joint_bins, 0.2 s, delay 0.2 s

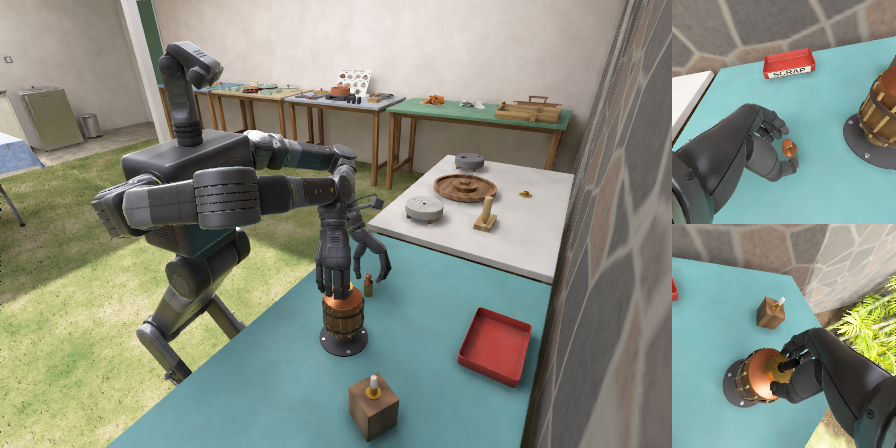R joints 109 7 -110 98 87 -103 150, 433 -44 164, 0 0 -100, 45 -89 0, 39, tips 15 21 125, 21 76 126, 4 74 125, -12 70 122, -28 72 109. L joints 60 57 -80 125 31 -58 96, 433 138 64, 6 -42 -90, -99 -14 0, 42, tips 16 -18 124, 21 -75 125, 4 -75 125, -12 -76 122, -28 -77 109. Torso joints 331. Base. Camera 709 -621 688, -39 78 -49, 90 43 -2

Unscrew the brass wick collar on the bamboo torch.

130 132 127 137 118 135 114 59 128 130 127 128 125 127 129 125 127 128 125 128 128 125 128 146 133 133 130 149 118 127 88 128 128 128 127 126 128 129 126 128 128 130 128 128 128 128 128 128 128 128
